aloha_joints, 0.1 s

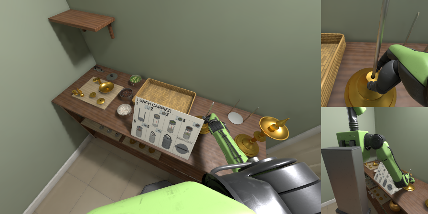R joints -4 29 75 -34 81, 481 -427 72, 40 21 -89, 49 -87 2, 14, tips 15 26 124, 15 66 126, 6 45 63, -10 43 56. Torso joints 919. Base. Head -14 54. Camera 121 -19 845, 57 -14 -81, -24 -97 0
[-0.068, 0.503, 1.315, -0.591, 1.421, 0.15, 0.015, 0.026, 0.124, 0.015, 0.066, 0.126, 0.006, 0.045, 0.063, -0.010, 0.043, 0.056, 0.919, 0.000, 0.000, 0.000, -0.242, 0.942]

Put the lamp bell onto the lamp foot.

[-0.067, 0.500, 1.313, -0.592, 1.419, 0.15, 0.015, 0.024, 0.124, 0.015, 0.067, 0.126, 0.006, 0.045, 0.063, -0.010, 0.043, 0.056, 0.919, 0.000, 0.000, 0.000, -0.242, 0.942]
